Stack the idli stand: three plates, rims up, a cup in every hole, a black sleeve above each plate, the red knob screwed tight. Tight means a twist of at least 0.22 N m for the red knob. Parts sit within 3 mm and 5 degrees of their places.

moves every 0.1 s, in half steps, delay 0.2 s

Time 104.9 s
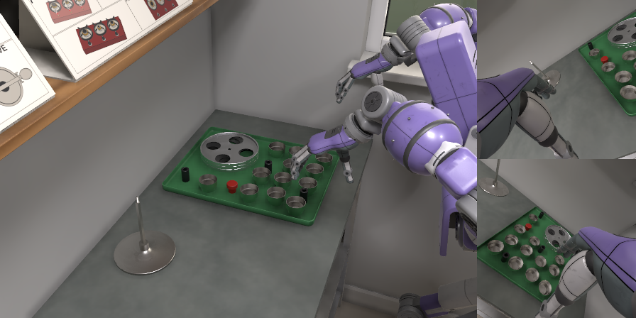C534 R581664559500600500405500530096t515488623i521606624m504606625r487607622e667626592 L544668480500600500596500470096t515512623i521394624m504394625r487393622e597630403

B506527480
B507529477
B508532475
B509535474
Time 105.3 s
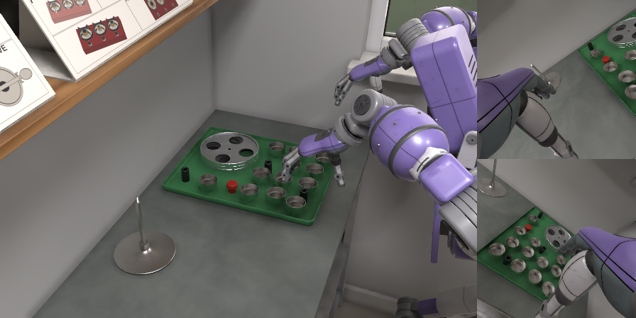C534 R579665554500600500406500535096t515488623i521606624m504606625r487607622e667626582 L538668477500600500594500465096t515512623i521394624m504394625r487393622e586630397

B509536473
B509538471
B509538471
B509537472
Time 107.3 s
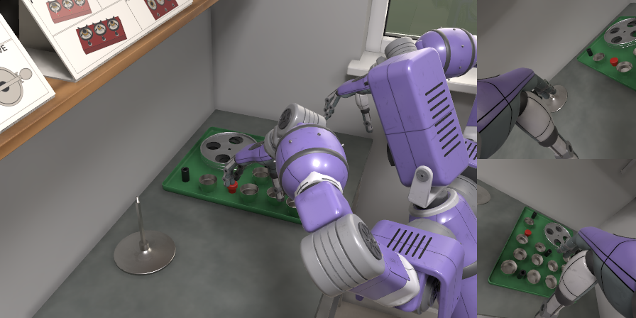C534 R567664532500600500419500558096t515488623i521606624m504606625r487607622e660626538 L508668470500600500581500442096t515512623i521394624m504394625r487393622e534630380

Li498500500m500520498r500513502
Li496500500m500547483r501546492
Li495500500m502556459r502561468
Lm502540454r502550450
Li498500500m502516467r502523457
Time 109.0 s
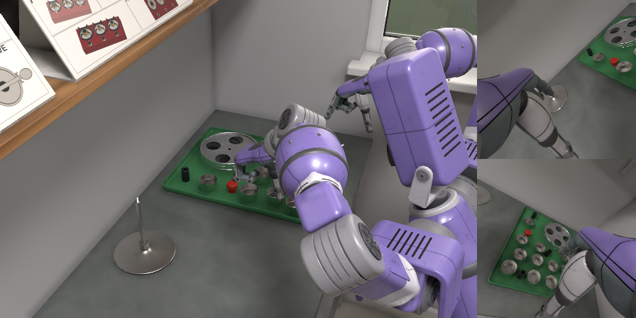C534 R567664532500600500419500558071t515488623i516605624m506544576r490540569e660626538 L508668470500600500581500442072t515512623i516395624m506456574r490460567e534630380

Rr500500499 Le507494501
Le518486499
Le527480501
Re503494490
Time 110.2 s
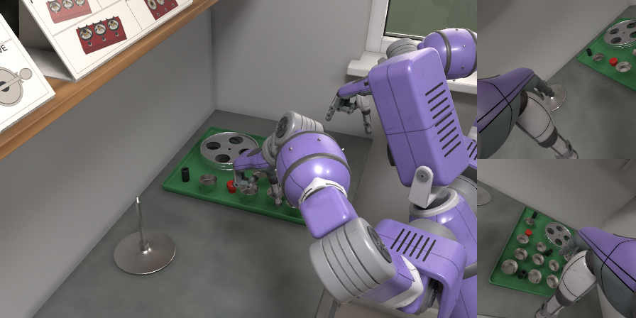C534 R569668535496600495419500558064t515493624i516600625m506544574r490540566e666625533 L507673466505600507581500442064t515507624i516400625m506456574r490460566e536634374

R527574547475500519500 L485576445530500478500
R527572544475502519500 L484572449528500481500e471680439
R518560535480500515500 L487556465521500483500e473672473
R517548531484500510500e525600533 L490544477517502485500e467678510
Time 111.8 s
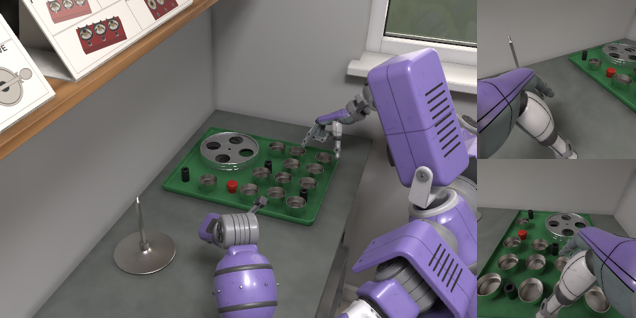C534 R553707564472588461420501559067t515491624i515602625m506544574r490540566e653699569 L490709478529586541583499444067t515509624i515398625m506457575r490460566e510712385

R413514533505502497500 L465510602493496505500
R410514534505502497500 L465510602493496505500
R412516535507502498500e414496499 L467512601496494505500
R410516537507504498500 L465512602496494505500
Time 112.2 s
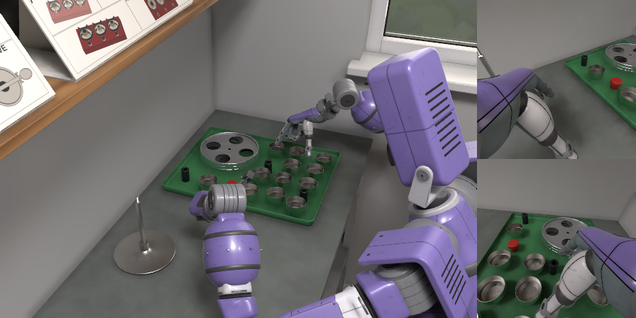C534 R533710571475590464420502560067t515491624i515602625m506544574r490540566e631704571 L483711500526589537584498446067t515509624i515398625m506457575r490460566e504713409

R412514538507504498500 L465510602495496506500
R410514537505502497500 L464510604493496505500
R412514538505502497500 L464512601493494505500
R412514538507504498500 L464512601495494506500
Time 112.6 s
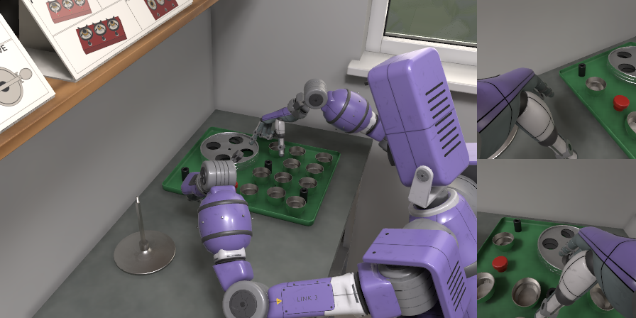C534 R514713578477592467421502561067t515491624i515602625m506544574r490540566e611702568 L475714522523591534585498448067t515509624i515398625m506457575r490460566e503709430

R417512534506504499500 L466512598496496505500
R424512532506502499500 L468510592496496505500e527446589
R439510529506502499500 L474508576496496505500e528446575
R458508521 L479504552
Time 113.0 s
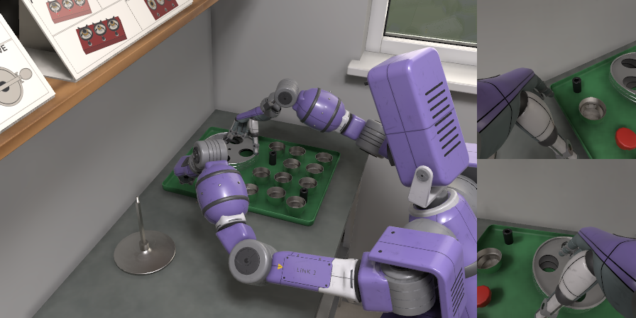C534 R496716585480593471421502562067t515491624i515602625m506544574r490540566e592695561 L468716543519593530587498450067t515509624i515398625m506456575r490460566e508699451

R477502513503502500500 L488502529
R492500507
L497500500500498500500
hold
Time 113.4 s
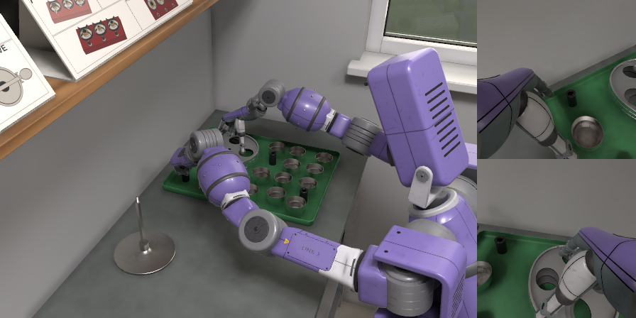C534 R490717588480594473422502563067t515491624i515602625m506544574r490540566e585691556 L465717550518594530587499451067t515509624i515398625m506457575r490460566e512693460

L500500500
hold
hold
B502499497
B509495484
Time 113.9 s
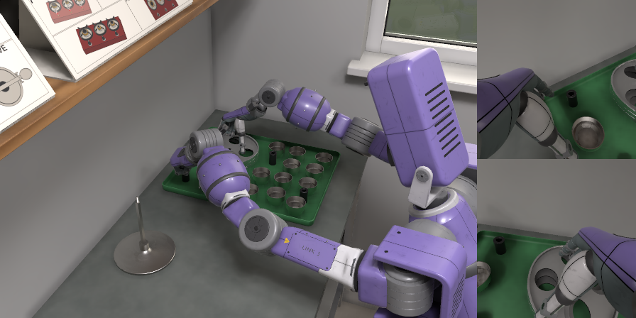C534 R490717588480594473422502563067t515491624i515602625m506544574r490540566e585691556 L465717550518594529588499452067t515509624i515398625m506457575r490460566e512693460

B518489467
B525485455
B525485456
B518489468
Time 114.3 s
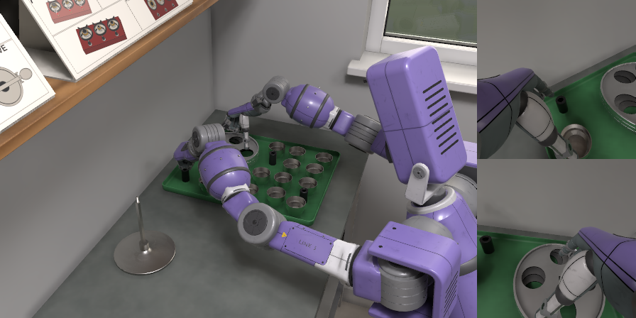C534 R497717601478594475426501568067t515491624i515602625m506544574r490540566e592691566 L470717565520594529584499446067t515509624i515398625m506457575r490460566e511693476

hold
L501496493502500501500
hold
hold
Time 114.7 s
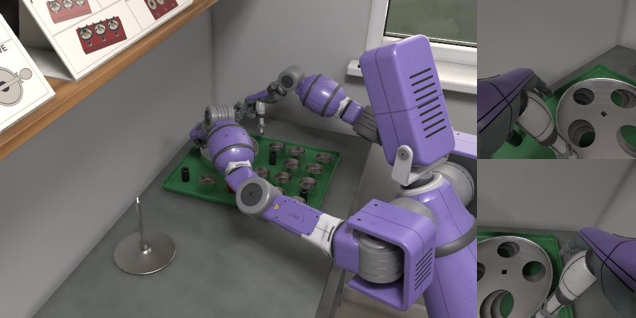C534 R507718618476594476432502573067t515491624i515602625m506544574r490540566e597691572 L477717584522594526580498440067t515509624i515398625m506457575r490460566e511693487

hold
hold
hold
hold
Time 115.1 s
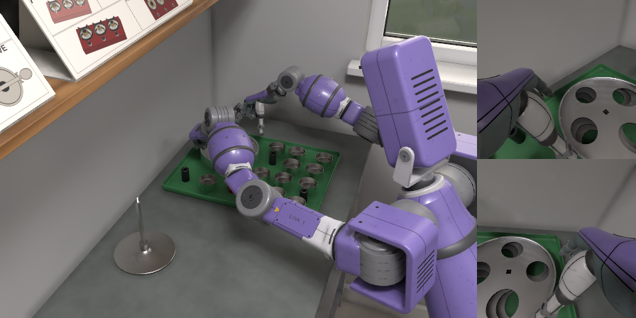C534 R507717617476594476432502573067t515491624i515602625m506544574r490540566e596691572 L476717582521594527580499440067t515509624i515398625m506457575r490460566e511693486

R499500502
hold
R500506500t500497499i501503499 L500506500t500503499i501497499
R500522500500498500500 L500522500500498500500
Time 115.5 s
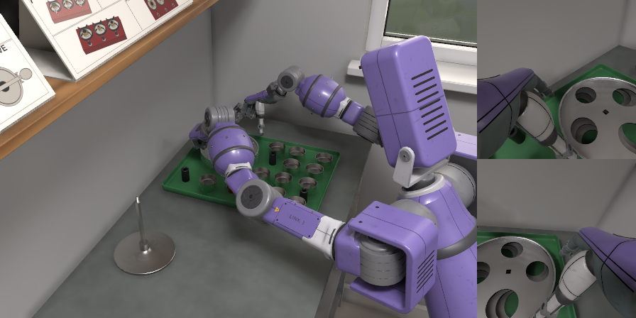C534 R507717617476594476432502573067t515491624i515602625m506544574r490540566e596691572 L476717582521594527580499440067t515509624i515398625m506457575r490460566e511693487

R500538503t500497499 L500536503t500503499
R499540504499498502500 L499540502500498500500
R500536503 L499536502
R500530500 L500530500
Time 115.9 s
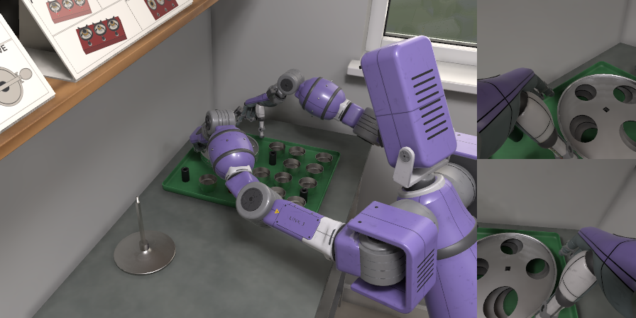C534 R507723617477594476431502572070t515488623i516603625m506544574r490540566e597694572 L477722583521594527581499441070t515512623i516397625m506456575r490460566e511697486

R498524499 L502524501
R495514493 L505514507
R489504489 L511506511
R489500489 L511500511
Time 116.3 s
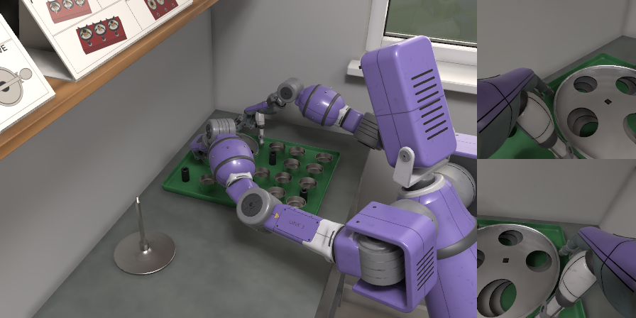C534 R506728617476594475431501572071t515488623i516603625m506544574r490540566e597697572 L477728583521594527581499441071t515512623i516397625m506457575r490460566e512700486

R489502489i500503499 L511500511
R490504487 L511502511i501498499
R490504487 L511504511i502498500
Rt503501501i504499501 Lt503498501i503498500
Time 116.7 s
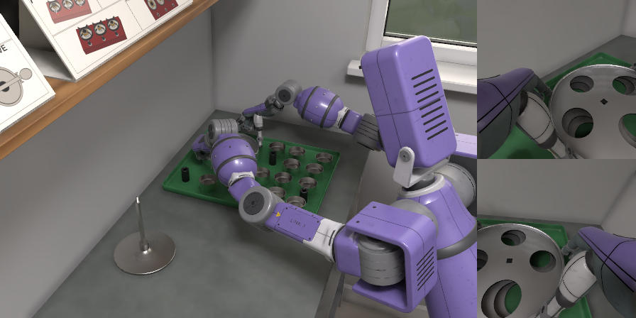C534 R505729615476594475431501572073t513487623i513606623m506544574r490540566e596697571 L478729585521594527581499442072t513513622i513395624m506457575r490460566e513699488

L508502506500502500500t504498501i504499500
Rt504502501i505497502 Lt505497501i505501501
Ri506496502 Li505502501
Rt504503501 L508500506t505496502i505502502
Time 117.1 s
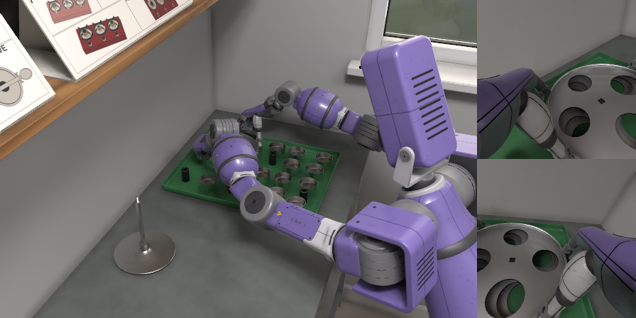C534 R505729615476594476431501573075t513486622i512609622m506544574r490540566e596697571 L478729585520594527581499442075t513514622i513392622m506457575r490460566e513699488

Rt505503501i507495503 Lt505496502i505503502
R493496492i507494503 L508496506t506495502i506503502
R493488492 L508486506i506504502
R493474489t504503501i505492503 L509472507t506495502
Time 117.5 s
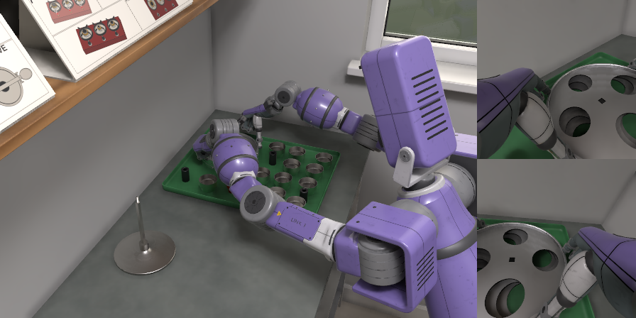C534 R505729615476594476432501573074t514487623i514609622m506544574r490540566e596697571 L478729585520594527582499442075t513514622i514392622m506456575r490460566e513699488

R493456489 L511454506i505505503
R489442481t504503501i505491504 L506442499t506495502i505506503
R478438463500498500500 L494438482t506495502i505507503
R466440440i506490504 L480440461503506500500t506494502i505507503
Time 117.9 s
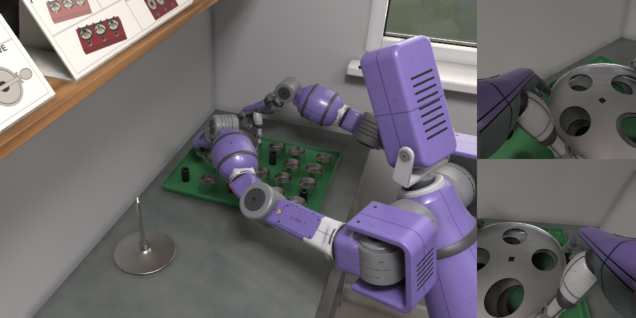C534 R505723615476594476432501573074t515487622i515608622m506544574r490540566e596693572 L478723585520594527582499442075t514513623i515391622m506457575r490460566e513695488

R453444417500500500500t505504501 L466444440503508500500i505507503
R447450405499500502500i506489504 L461452429500508500500e456492445
R445454401499500502500t505505501 L458454427500508500500t506493502i505507503e460490441
R446454400499502502500t505505501i506489504 L457454425501510498500i505508503
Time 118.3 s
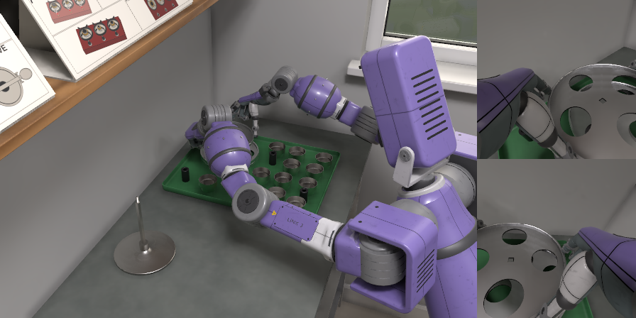C534 R499711604476594477434501575074t515486622i515608623m506544574r490540566e593689570 L471711574521594527580499441075t515514622i515393623m506457575r490460566e505693479

R445454398500502500500 L458452424501510498500t506492503
R446456400500500500500i506488504e450480461 L460454425500508500500
R446454400499500502500t506504501 L460454425500508500500
R445454398499502502500i505487505 L458454424501510498500t506492503i505509504
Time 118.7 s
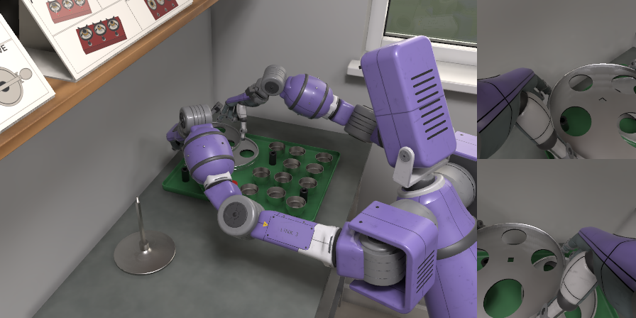C534 R489702585475594478437501577073t514488622i515608623m506544574r490540566e585685564 L461702557522594526578499438074t515513623i515392623m506457575r490460566e498691467

R446454400i505486505 L457456425501510498500i505510504
R446456400499500502500e452452442 L458456427502510501500t506492502
R447458402499500502500i505487504e458438440 L460456431t506491503
R453460410500500500500t506505501i505487504e465436437 L467460438500508500500t506490503i506510504e498482486
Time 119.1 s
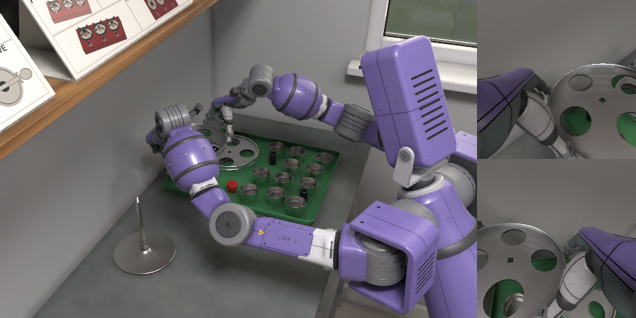C534 R479693567474594479439501579073t515487622i515606623m506544574r490540566e575677554 L450694539523594525576499435074t515514622i515393623m506457575r490460566e494686458

R463468428500500500500e472448442 L477468454500508500500e495474483
R474480449499500502500e481468457 L488480473i506511504e495474486
R483488469 L499488492t506490503e497484490
Le500498500
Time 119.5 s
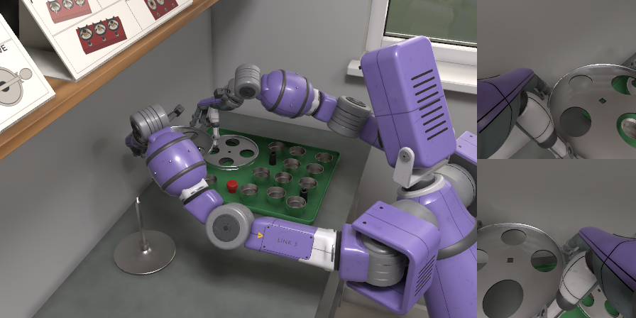C534 R472687552474594480442501581073t514487622i515606623m506544574r490540566e570667543 L442687525523594524574499433074t515513623i515393623m506457575r490460566e493681453

Rt506505501i505486504 Lt506489503
R494498488 Li506512504
hold
Rt506505501
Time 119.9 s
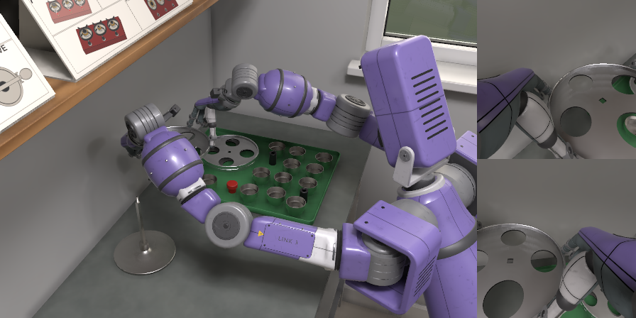C534 R471686551473594480442501582073t514487622i515606623m506544574r490540566e570666542 L441686524523594524574499433074t515513623i515393623m506457575r490460566e493681453

B499501500
Lt507490502i507513504 B498504500
Ri505485504 L509496507t507491502 B496510499
Lt506492502 B493516499
Lt505493502i506514505 B491521499
